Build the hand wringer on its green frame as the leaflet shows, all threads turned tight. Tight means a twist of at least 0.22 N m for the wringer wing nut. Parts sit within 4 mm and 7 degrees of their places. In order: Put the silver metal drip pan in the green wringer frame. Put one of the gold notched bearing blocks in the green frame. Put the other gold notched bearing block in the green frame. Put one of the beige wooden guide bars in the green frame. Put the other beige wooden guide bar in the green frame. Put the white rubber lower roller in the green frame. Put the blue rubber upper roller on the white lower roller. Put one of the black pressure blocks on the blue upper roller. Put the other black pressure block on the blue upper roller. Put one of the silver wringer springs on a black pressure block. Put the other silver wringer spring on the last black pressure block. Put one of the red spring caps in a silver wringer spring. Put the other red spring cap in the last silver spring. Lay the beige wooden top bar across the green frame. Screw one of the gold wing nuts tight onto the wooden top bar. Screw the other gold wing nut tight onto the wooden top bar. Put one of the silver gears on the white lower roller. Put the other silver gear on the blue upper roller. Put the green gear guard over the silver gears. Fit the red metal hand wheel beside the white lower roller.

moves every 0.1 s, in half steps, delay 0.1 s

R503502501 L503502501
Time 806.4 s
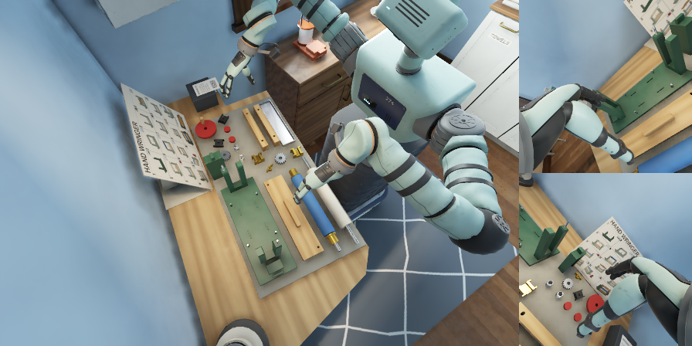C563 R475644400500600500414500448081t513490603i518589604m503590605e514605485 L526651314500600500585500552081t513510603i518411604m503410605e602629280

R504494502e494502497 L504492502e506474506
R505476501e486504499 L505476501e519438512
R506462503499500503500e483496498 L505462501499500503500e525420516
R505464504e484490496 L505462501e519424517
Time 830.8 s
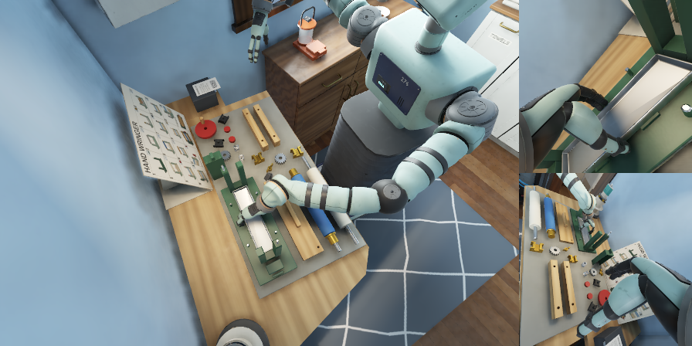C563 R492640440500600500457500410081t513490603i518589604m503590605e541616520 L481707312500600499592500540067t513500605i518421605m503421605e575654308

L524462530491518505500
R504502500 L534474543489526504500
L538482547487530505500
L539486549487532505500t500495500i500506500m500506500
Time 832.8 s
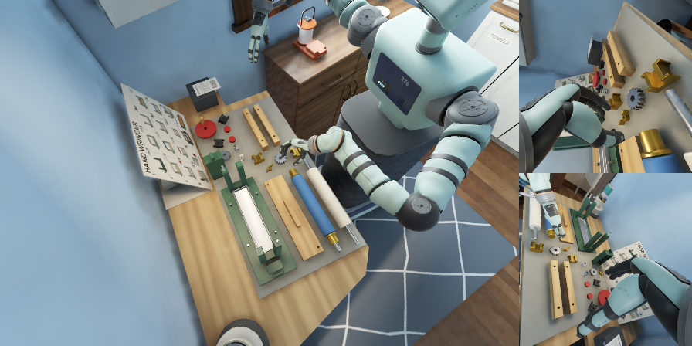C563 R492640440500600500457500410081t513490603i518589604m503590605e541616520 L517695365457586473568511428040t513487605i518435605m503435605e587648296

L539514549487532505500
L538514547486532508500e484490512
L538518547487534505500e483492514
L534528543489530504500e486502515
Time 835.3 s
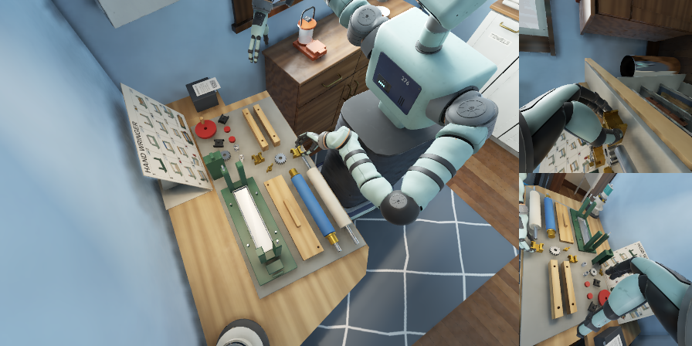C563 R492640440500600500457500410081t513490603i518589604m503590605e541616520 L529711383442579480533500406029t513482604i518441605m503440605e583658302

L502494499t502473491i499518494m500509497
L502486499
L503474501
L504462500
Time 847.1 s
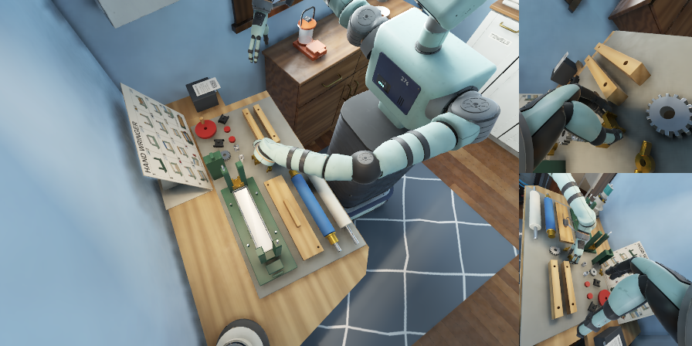C563 R492640440500600500457500410081t513490603i518589604m503590605e541616520 L489710377499600500542500409030t513482605i518440605m503440606e563651328

L503500501
L503494501t502473491i500518495m501511497
L503484501
L503472498
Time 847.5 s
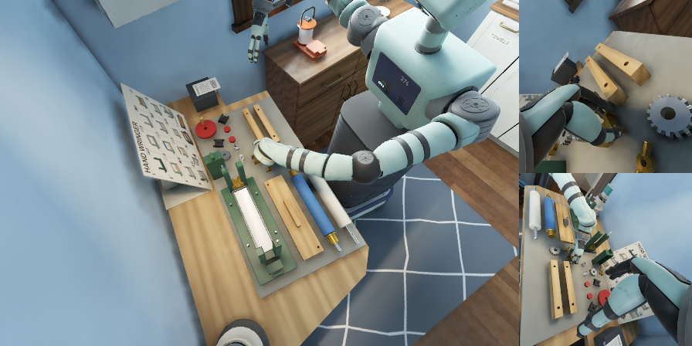C563 R492640440500600500457500410081t513490603i518589604m503590605e541616520 L489709377499600500542500409028t513480604i518441605m503440605e563651328

L503462498
L504456500
L504460500
L502478499
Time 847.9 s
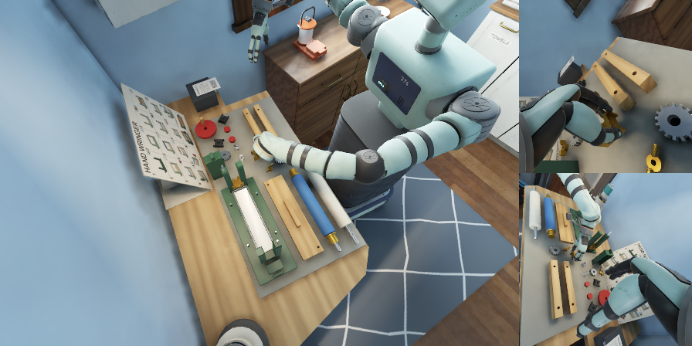C563 R492640440500600500457500410081t513490603i518589604m503590605e541616520 L489701377499600500542500409028t513481605i519441605m504440606e563646326

L503492501
hold
hold
L501502495499484503500e501482490
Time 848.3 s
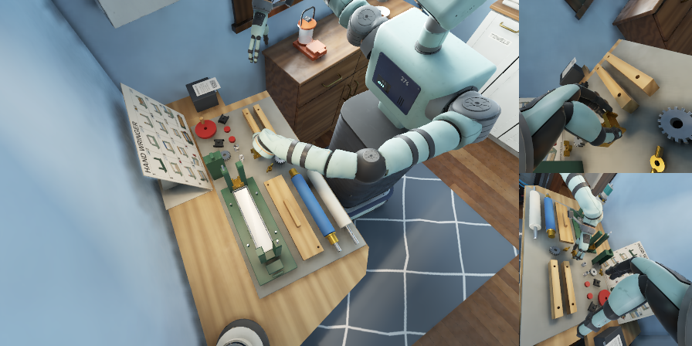C563 R492640440500600500457500410081t513490603i518589604m503590605e541616520 L489699377500600500542500409028t513481605i519441605m504440606e563644326

L498502492499470503500
L498500492499466503500
L499502494498464504500
L499508494499464505500
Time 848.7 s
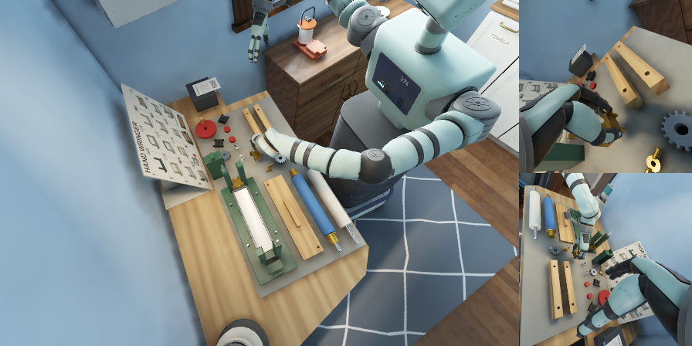C563 R492640440500600500457500410081t513490603i518589604m503590605e541616520 L488699375498600499560500420028t513481605i519441605m504440606e564640323

L498518492499466505500e499462505
L499536494499474503500e495478515
L501548497498484501500e494500517
L503532498t504473491m500512496e496506509
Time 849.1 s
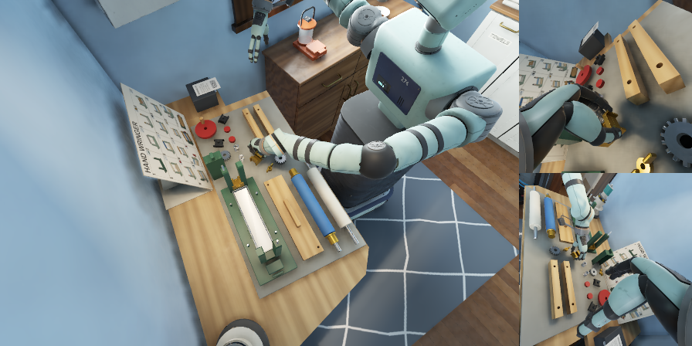C563 R492640440500600500457500410081t513490603i518589604m503590605e541616520 L487705374496600497577501436028t513481605i519441605m504440606e564634324

L503510498e499500503
hold
hold
L503504501501500502500
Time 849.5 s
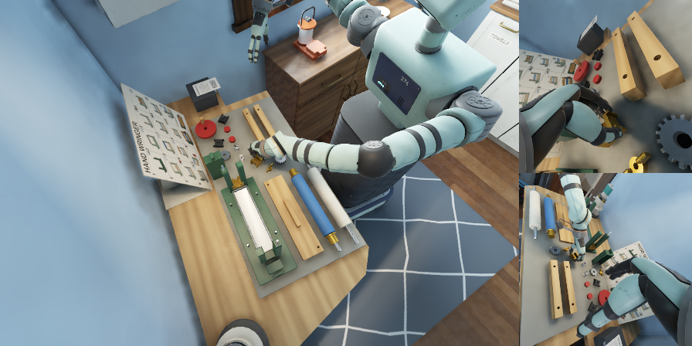C563 R492640440500600500457500410081t513490603i518589604m503590605e541616520 L487708374496600496578501437028t514481605i519441605m504441606e563635325

L503508501
L503510501
L503510501
hold
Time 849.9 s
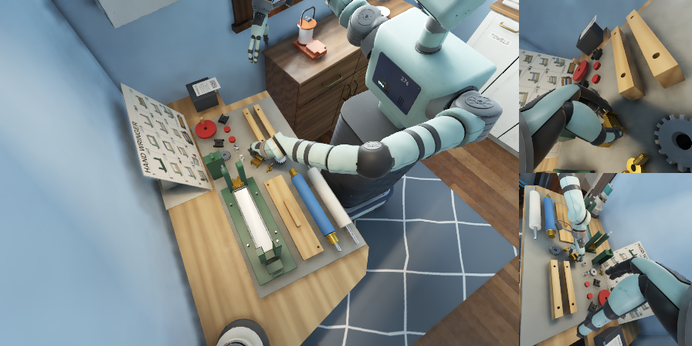C563 R492640440500600500457500410081t513490603i518589604m503590605e541616520 L487710374495600497578502437028t514481605i519441605m504441606e563636325

L504502500
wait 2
L503502498t501486497i499509498m500506498
Lt501500500i500501500m500501500
Lt500501500i500499500m500499500
Lt500501500i500498500m500498500
Lt500502500i500498500m500498500
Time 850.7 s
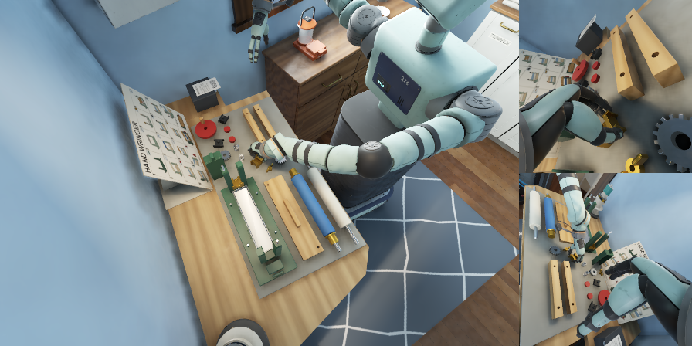C563 R492640440500600500457500410081t513490603i518589604m503590605e541616520 L487710374495600497577502437031t514483605i519439606m504439606e563637325

Lt500502500i500498500m500497500
Lt499508500i500492500m500493500
Lt499506500i499494500m500495500
L503500501t499504500i499496500
Li499500500m499500499
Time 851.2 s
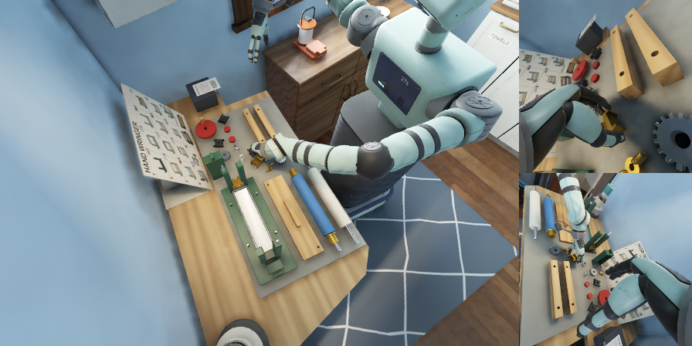C563 R492640440500600500457500410081t513490603i518589604m503590605e541616520 L487710374495600497578502437043t513488605i519433606m504433606e563637325

L503488501
L504466500498500501500t500499500
L504460500492500507500
L505472501483500514500
